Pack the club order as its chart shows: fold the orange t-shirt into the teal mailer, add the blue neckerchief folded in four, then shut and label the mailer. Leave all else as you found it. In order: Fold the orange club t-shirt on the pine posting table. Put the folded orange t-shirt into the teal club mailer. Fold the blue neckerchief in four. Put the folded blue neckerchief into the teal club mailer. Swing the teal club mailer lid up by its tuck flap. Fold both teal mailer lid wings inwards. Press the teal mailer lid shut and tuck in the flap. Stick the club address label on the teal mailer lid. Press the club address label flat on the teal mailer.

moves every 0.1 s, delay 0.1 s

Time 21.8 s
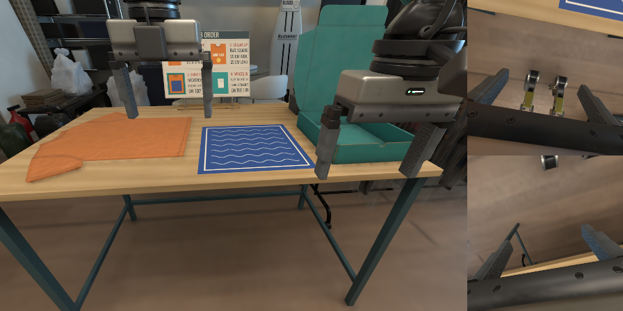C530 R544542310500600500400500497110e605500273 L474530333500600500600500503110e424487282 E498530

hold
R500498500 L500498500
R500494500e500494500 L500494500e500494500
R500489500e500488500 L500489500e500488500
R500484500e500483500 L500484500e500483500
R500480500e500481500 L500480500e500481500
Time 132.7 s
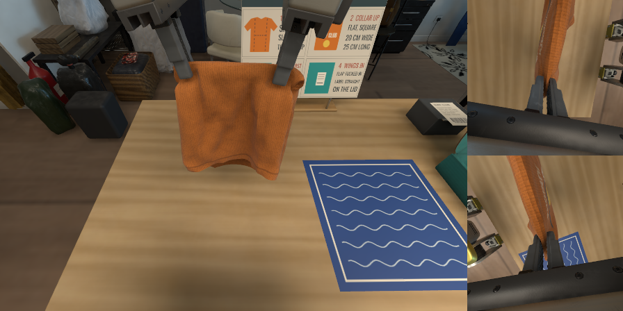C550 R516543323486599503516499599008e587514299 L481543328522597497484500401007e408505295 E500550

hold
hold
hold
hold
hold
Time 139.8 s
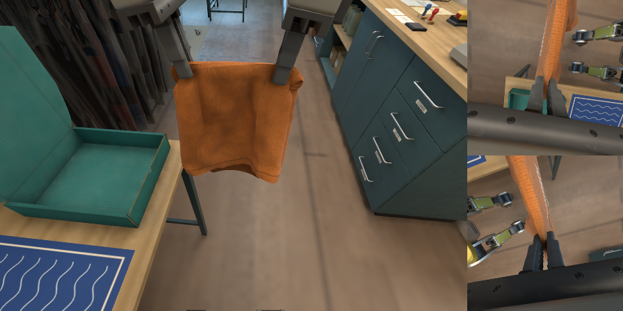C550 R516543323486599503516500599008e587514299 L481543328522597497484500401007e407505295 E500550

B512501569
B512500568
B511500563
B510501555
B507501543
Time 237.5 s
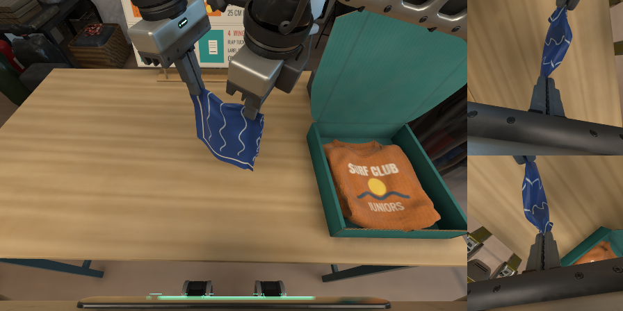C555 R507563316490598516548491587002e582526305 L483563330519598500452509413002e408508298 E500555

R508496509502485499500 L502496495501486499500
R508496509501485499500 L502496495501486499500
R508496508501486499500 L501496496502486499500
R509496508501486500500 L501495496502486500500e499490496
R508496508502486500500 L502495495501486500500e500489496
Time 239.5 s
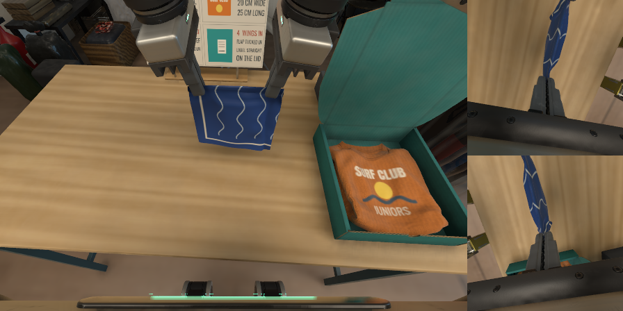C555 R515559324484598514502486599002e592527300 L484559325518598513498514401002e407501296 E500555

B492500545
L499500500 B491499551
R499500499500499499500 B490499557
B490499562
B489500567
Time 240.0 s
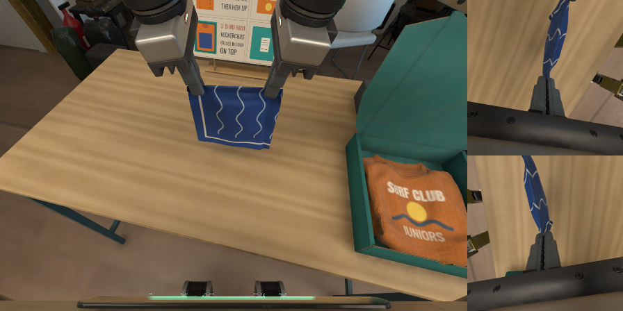C555 R515559324485598514502486599002e590527301 L484559325518597514498514401002e406502294 E500555

B488499572
B487499576
B486499578
B486499579
L499500500 B486499580
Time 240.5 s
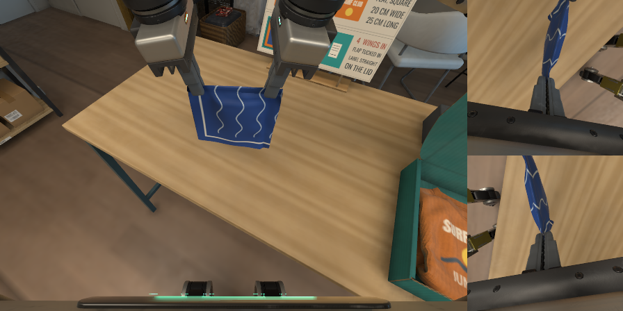C555 R515559324485598514502486599002e592527299 L484559325518597513498514401002e408502298 E500555

B487499581
B487499581
B487499579
B487499576
B487499573
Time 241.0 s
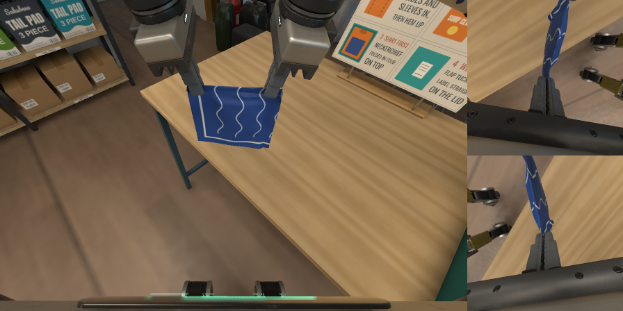C555 R515559324485598514502486599002e592527299 L484559325518597513498514401002e408502298 E500555

B488499569
B489499565
B490500560
L501500500 B491500554
B492500547
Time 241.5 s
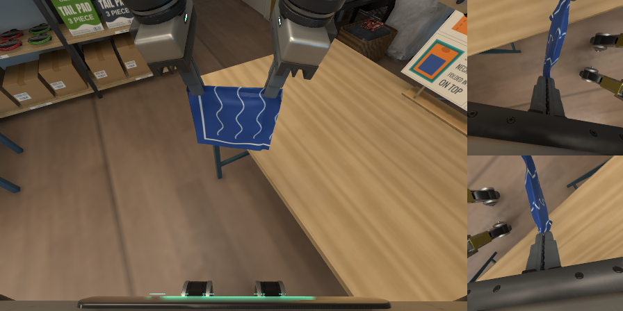C555 R515559324485598514502486599002e592527299 L484559325518597513498514401002e407502297 E500555

B493500540
R501500500 B495500532
B496499525
B497500517
R502500500 L501500500 B498500509
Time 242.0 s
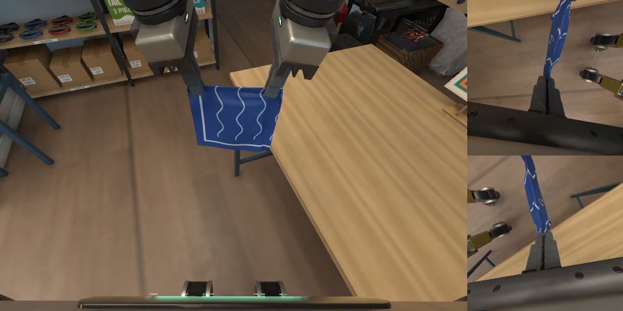C555 R515559324485598514502486599002e591527300 L484559325518597513498514401002e407502295 E500555

B497500502
B490500499
B479500499
L500499498 B467500500
B457500500
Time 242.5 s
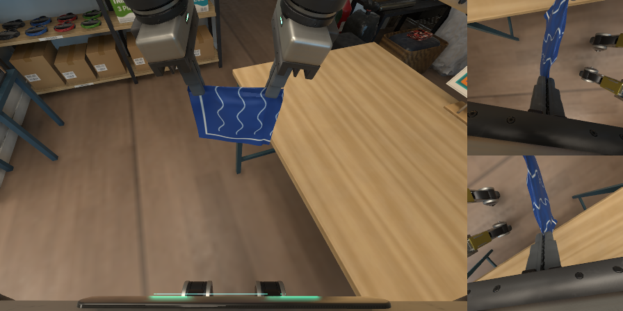C555 R515559324485598514502486599002e590527302 L484559325518598513498514401002e406502296 E500555

B450500499
B444500498
B439500498
B435500499
B435500499
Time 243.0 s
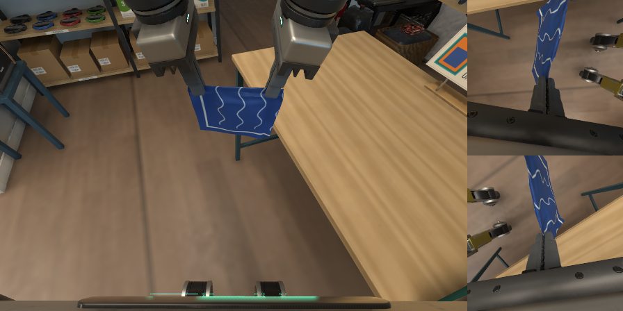C555 R515559324485598514502486599002e590527300 L484559325518598513498514401002e406502294 E500555

B436500499
B440500499
B445500499
B452500499
B460500499
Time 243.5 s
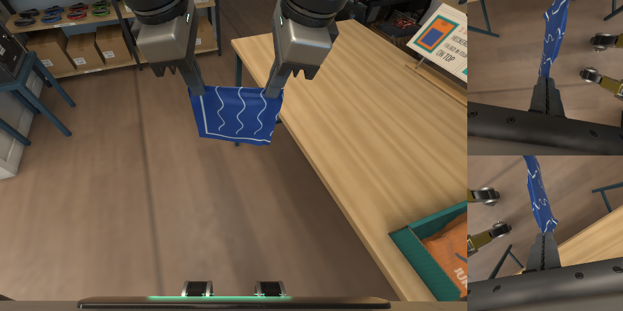C555 R515559324485598514502486599002e590527304 L484559325518597514498514401002e406502297 E500555

B470500499
B480500499
hold
B499500497
B502500491
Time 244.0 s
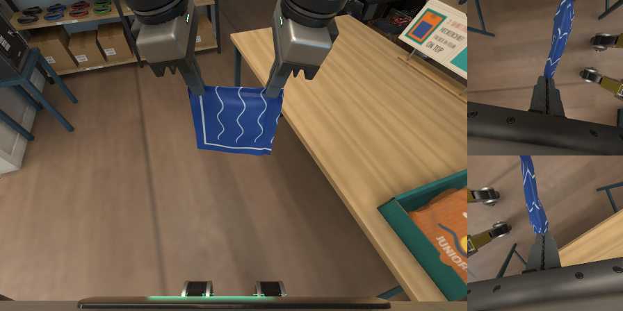C555 R515559324485598514502486599002e590527301 L484559325518597514498514401002e406502295 E500555

R500500500 B503500482
B504500474
B505500467
B506500459
R501500500500501500500 L501500500 B507500452
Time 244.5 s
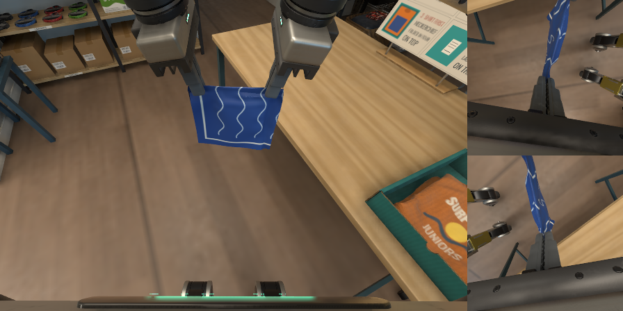C555 R515559324485598514502486599002e590527301 L484559325518598513498514401002e406502295 E500555

B508500446
B510499440
L500500500500501500500 B511499435
B511499431
R501500500 B511499427
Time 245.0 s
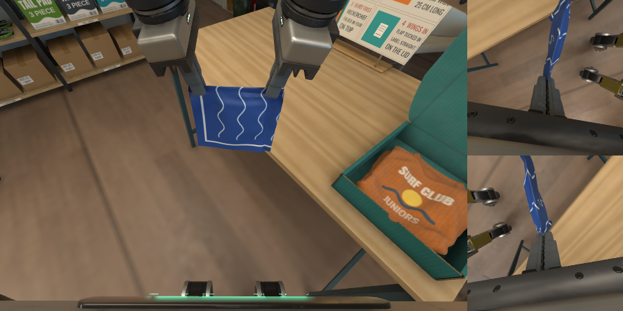C555 R515559324485598514502486599002e588527302 L485559325518598513497514401002e405502291 E500555

B512499423
L501500500 B513499421
B513499420
B513499419
B512499419
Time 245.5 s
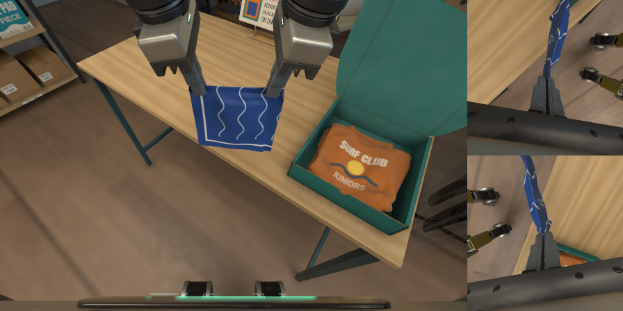C555 R515559324485598514502486599002e588527302 L485559325518598513497514401002e405502291 E500555

B512499419
B512499421
B512500424
B512500428
B511499431
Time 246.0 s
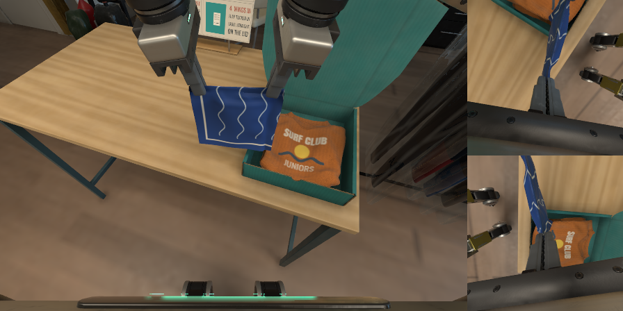C555 R515559324485598514502486599002e589527302 L485559325518598513497514401002e405502291 E500555

B510499436
B510499441
B509500447
R499500500 L499500500 B507500453
B506500460
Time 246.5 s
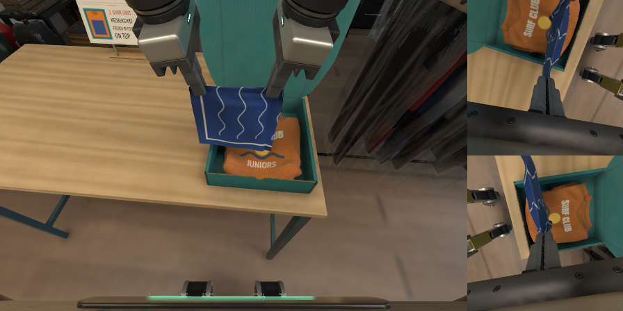C555 R515559324485598514502486599002e591527300 L485559325518598513497514401002e407502295 E500555

B505500468
L499500500 B504500476
R499500500 B503500483
L499500500 B501500491
hold
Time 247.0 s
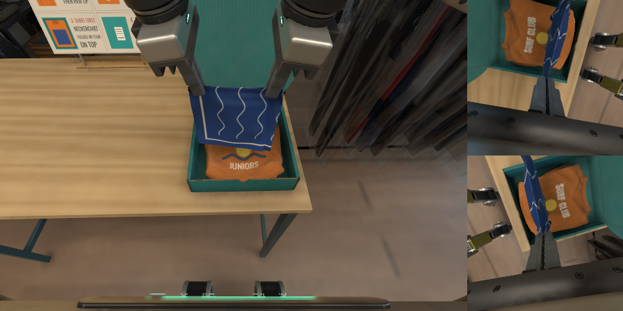C555 R515559324485598514502486599002e590527301 L484559325518598513497514401002e406502294 E500555

hold
hold
hold
hold
hold
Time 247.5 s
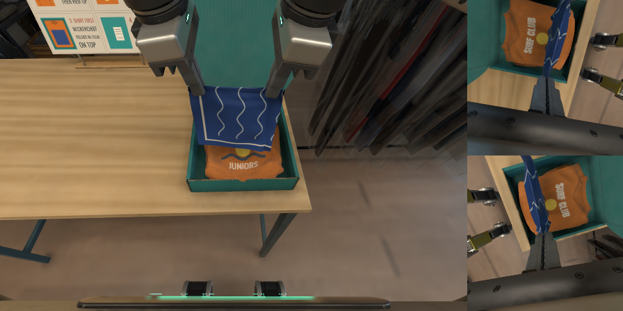C555 R515559324485598514502486599002e590527301 L484559325518598513497514401002e406502294 E500555

E500492
E500473
E500453
E500447
E500461
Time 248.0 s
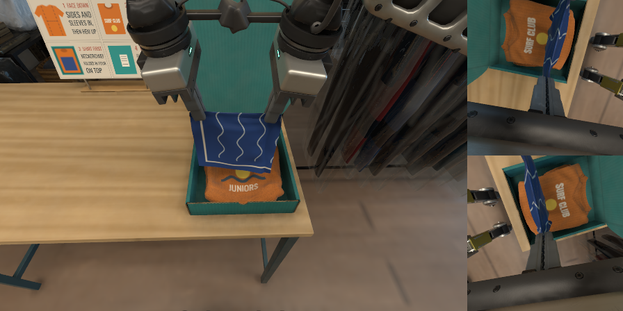C548 R515561323485598514502486599002e590529299 L484561323518598513497514401002e406504293 E500548

hold
hold
hold
hold
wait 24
R501502511502500500500 L501502510502500500500
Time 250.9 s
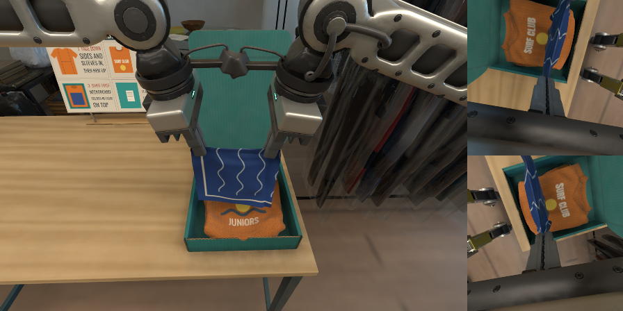C542 R515563322485598514502486599002e590531298 L484563322518598513497514401002e406506292 E500542

R503504522505499500500 L502504521505499500500
R503505526506499500500 L503505526506499500500
R503505526506499500500 L503504525506499500500
R503504526505499500500 L503504524506499500500
R503504526505499500500 L503505524505499500500
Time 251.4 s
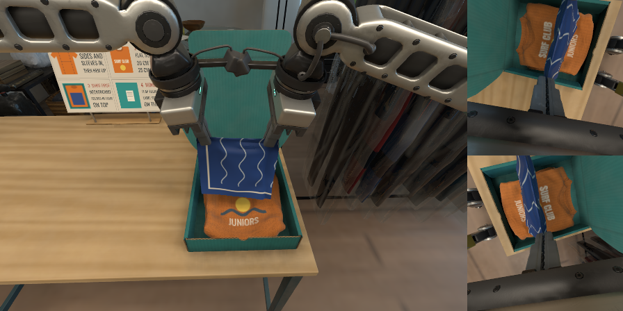C542 R516565332485596521501478598002e590532298 L486565332518596521499522402002e409508294 E500542

R503505525506499500500 L503505524505499500500e509501505
R503505525506499500500 L503504524506499500500e508500504
R503504526506499500500 L503504524506499500500e508502505
R502504525506499500500 L502505524506499500500
R501506522505499501500 L501507521505499500500
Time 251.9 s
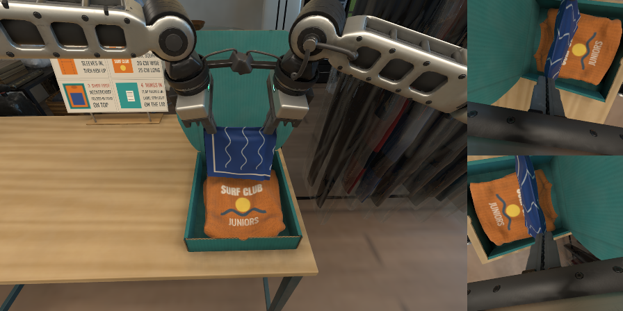C542 R518568348484594532498468595002e589534299 L487568347517593532501532405002e413509297 E500542

R500508518504500501500 L500508518504499500500
R500509517504500500500 L499508517504500500500
R500509517504500500500 L499508517504500500500
R500509516504500500500 L500509517504500500500
R500509516504500500500 L500509517504500500500
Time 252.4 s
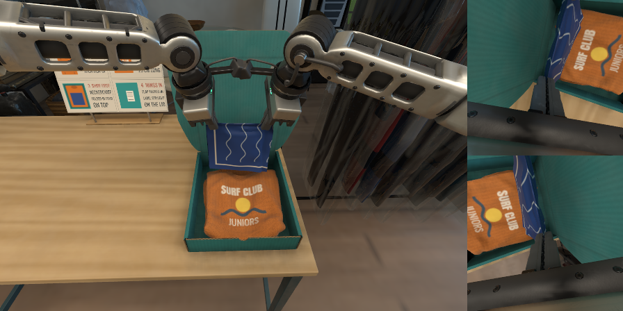C542 R518573358484591539498461592002e588536299 L487572357517591539502539408002e416513300 E500542

R500509517504501500500 L499509517504500500500
R499509517504501500500 L499509516504500500500
R499509517504500500500 L500509516504500500500e506503503
R500508515503500500500 L500508515504500500500
R501507509502500500500 L500507509
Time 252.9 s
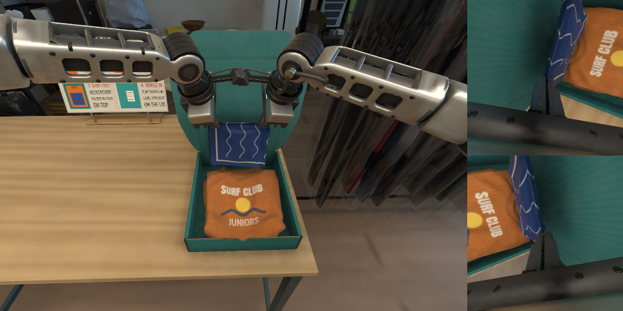C542 R518578367484588545498454589002e585539301 L487578366517587545502546411002e419516302 E500542

R500507502 L499507503
R500507500 L500507500
R500507499 L500507499
R500507499 L500507499
R500507498 L500506498
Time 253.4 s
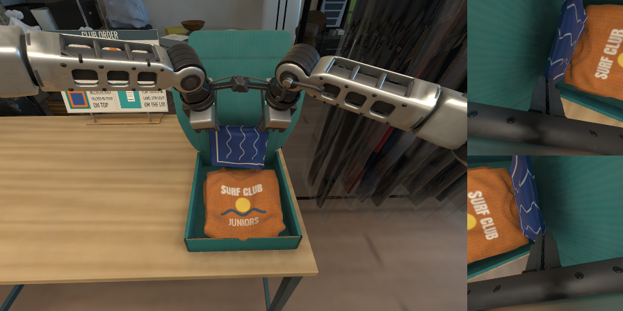C542 R518582368484587546498453588002e585541301 L487582368517587547502547412002e420518302 E500542

R501507491 L500507491
R501506486 L500507486
R500504490 L500504489
R500502496
L500501500
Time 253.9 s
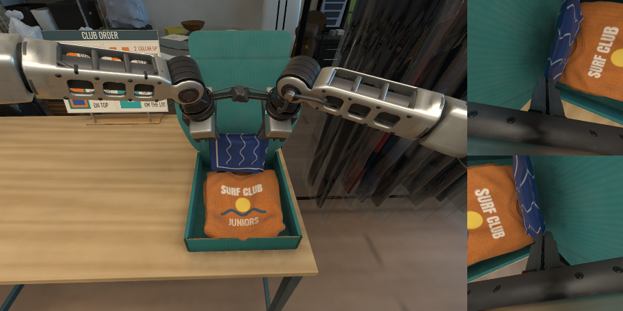C542 R518585364484587546498453588002e587543299 L487584364517587547502547412002e418519302 E500542

hold
hold
hold
R500503492 L500503492
R500506484 L500507484
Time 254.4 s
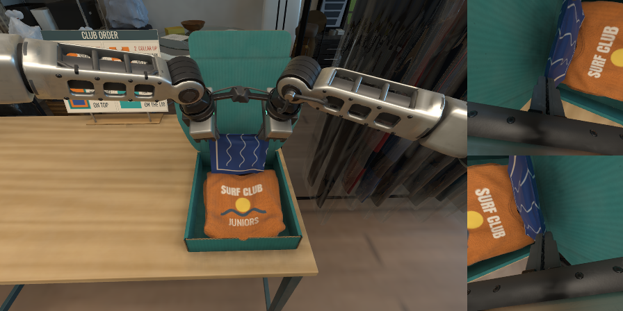C542 R518585364484587546498453588002e587543299 L487585363517587547502547412002e418519302 E500542

R501508482 L500507482
R500508483 L500507483e497497498
R500508483 L500508483
R500508483 L500508483
R501507483 L501508483
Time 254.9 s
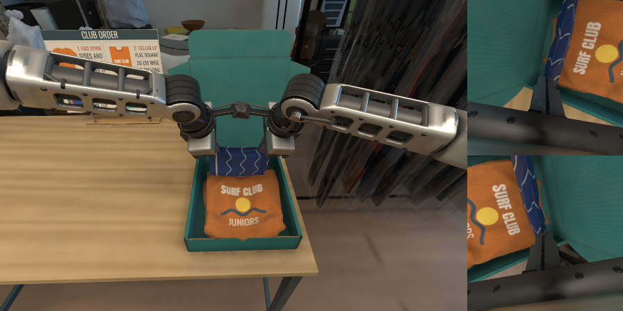C542 R518589354484587546498453588002e591545297 L487589353517587547502547412002e415518301 E500542

R501508483 L500508483
R500510483 L500510483
R500512482 L500512482
R501513482 L501514481
R501514481 L501514481
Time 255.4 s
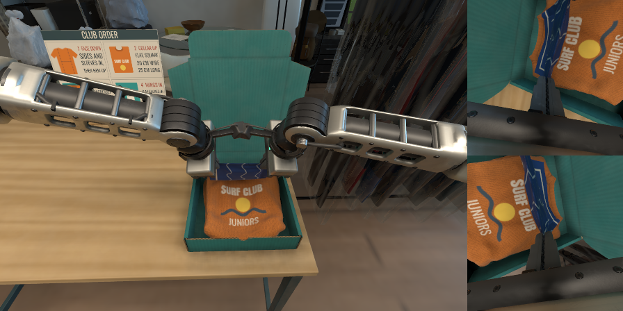C542 R518594344484587546498453588002e595548294 L488594344517587547502547412002e413520300 E500542

R501514481 L500513481
R500513482 L500513482
R500514483501500500500 L500514484e501505501
R500514485 L500514485501500500500
R501514485501500500500 L501514485502500500500
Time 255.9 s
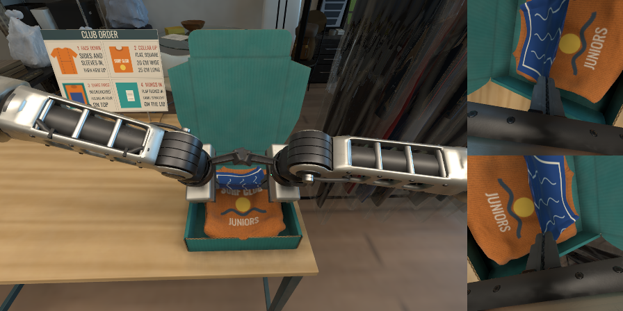C542 R518602334484587547498452588002e597552291 L488601334517587547502547412002e413524301 E500542

R501513485502500500500 L501514484
R500514485e503506495 L501514485502500500500
R500514486501500500500e502505496 L500513486
R500512488501500500500 L500512488501500500500
R500510490502500500500 L500510490502500501500
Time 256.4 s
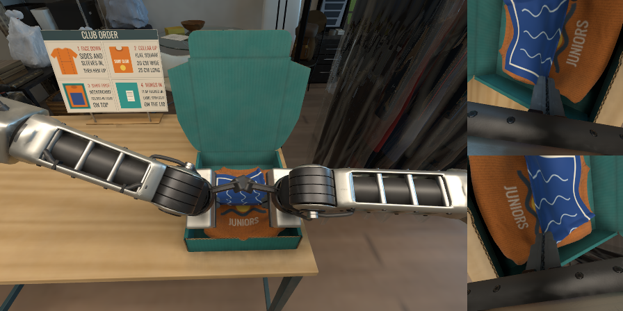C542 R519610326484586549498450587002e599556288 L488609326517585550502550413002e414530302 E500542

R500509491 L500509491
R501509491502500500500 L500509491502500500500
R501509491 L500509491
R500508492501500500500 L500508492501500500500
R500505495 L501505496
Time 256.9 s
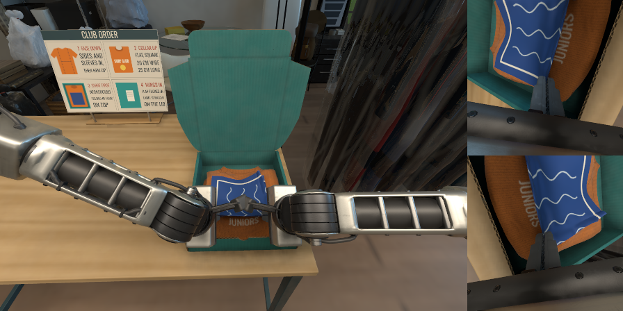C542 R519614322483584551498448585002e599560286 L488614321516584552502552415002e415535302 E500542

hold
L500500500
hold
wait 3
R500499502501500500510 L500499502501500500510
R500498504501500500518 L500498504501500500518
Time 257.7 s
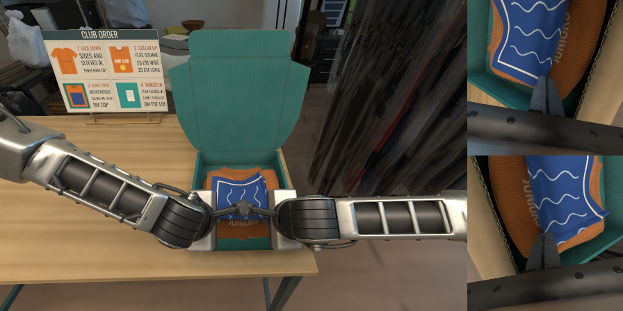C542 R519615320483584552498447585003e599561286 L488615320516584552502553415002e416537302 E500542

R500498504 L499497504
R500497503 L499497503
R501495499 L500495499
R502493494500500500503 L499494494500500500503
R502493492 L498493492
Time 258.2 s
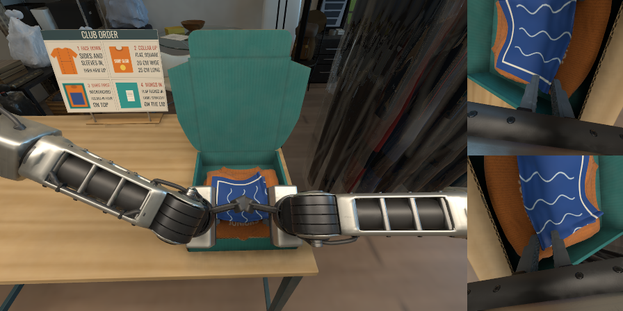C542 R519613321483584552498447585023e600560286 L488613321516583553502553415023e415536302 E500542

R501493491 L498493492
R502492492 L498493491
R504491493499500500500 L497492492499500500500
R513489495497500500500 L490489495497500500500
R524487498496501500503 L483486498496500500503e480482490
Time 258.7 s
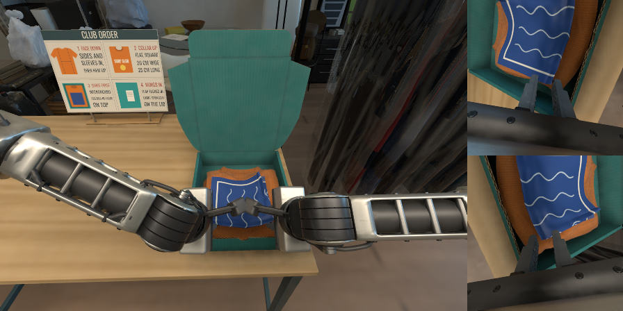C542 R521609317483584551498448585023e601559285 L486609316516584552502552415023e414534302 E500542

R528486499495501499500 L480485498495500500500e478480487
R529485499494500499500 L480486497494500500503e477481485
R529485499494500500500 L480486498494500500500
R528485499495500500503 L480485498495500500500
R528485499495500499500 L479485498495500500500
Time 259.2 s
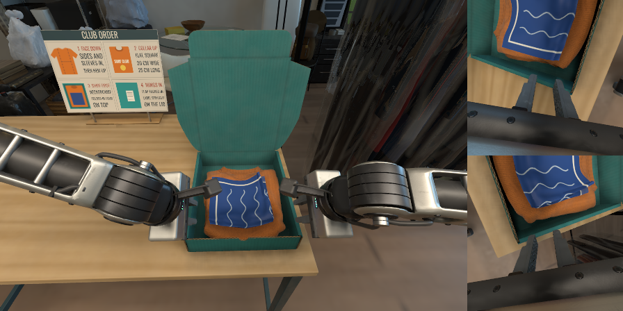C542 R535601316484589544499456590026e614549275 L476602315517588544502544410027e401524294 E500542

R529485499494500499500 L479485498494500500500
R529485499494500499500 L480485498494500500500
R527486499495500500500 L482486498495500500503
R516492500 L489492499
R505498501
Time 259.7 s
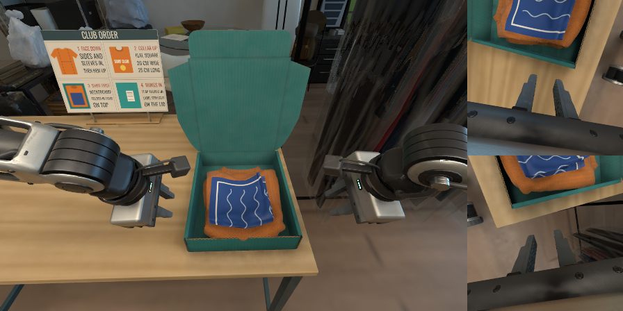C542 R552593316485593534498465594029e623540262 L465593314517592535502535406027e389518282 E500542

R500500501
R500500500
hold
hold
hold
L505485509502500501503
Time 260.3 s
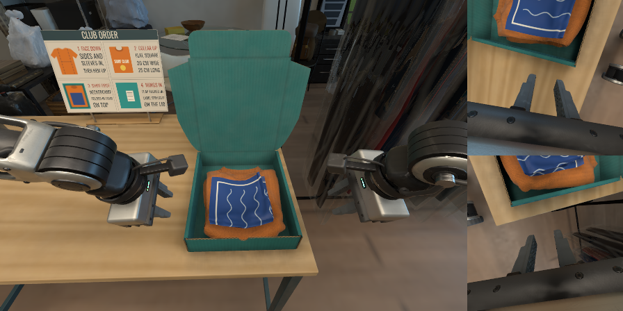C542 R552593316485593534498465594029e623540261 L464593314517592535502535406030e389518282 E500542

L511470518504499503504
L514464522504498504500e519474510
L514465522504498503500e519475508
L513465521505499503500
L512465521505499503505
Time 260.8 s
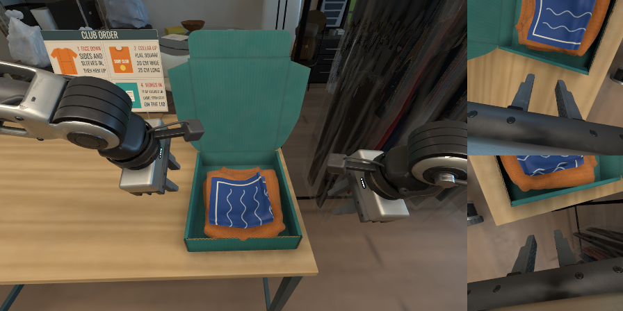C542 R552593316485593534498465594029e623540261 L470579323512591540502540408034e396508285 E500542

L513465521505498503500
L514465521505498503500
L513465521505499503500
L513465522505499503504e519481501
L513465521505498503500
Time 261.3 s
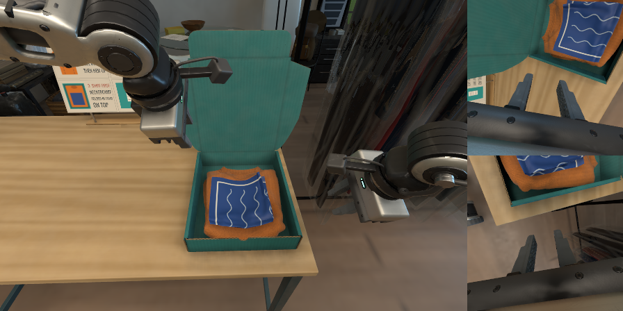C542 R552593316485593534498465594029e623540261 L476561333506588548502548412039e406499288 E500542

L513465521505498503500
L513465521505499502500
L513466521505499502500
L512470522
L511475524501500501503
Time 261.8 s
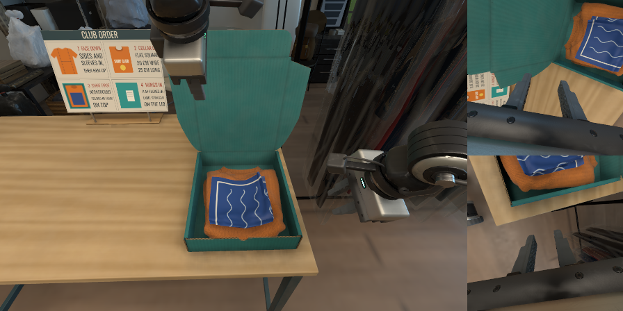C542 R552592316485593534498465594029e623540261 L484540346500583556502556417043e417491289 E500542

L510478525
L511478524501500500500e521495504
L511478524e523496503
L511478524e524499504
L511478524e526501505
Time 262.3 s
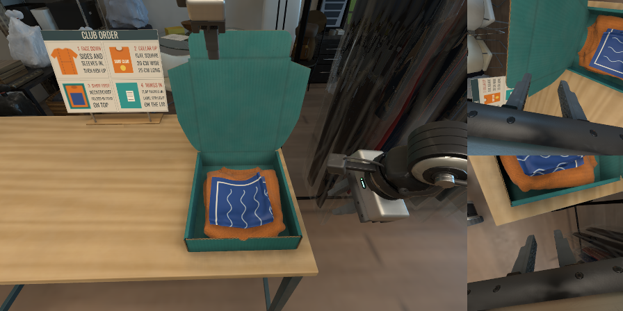C542 R552593316485593534498465594029e623540261 L491526359499582557501557418047e429489292 E500542

L510479522e526500505
L506487513
hold
L499500501
hold
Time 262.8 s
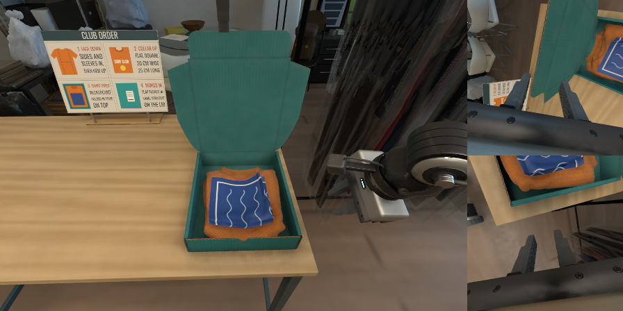C542 R552593316485593534498465594029e623540261 L495518368499582557501557418046e439490294 E500542

hold
hold
L500505505
L500511509
L500514510
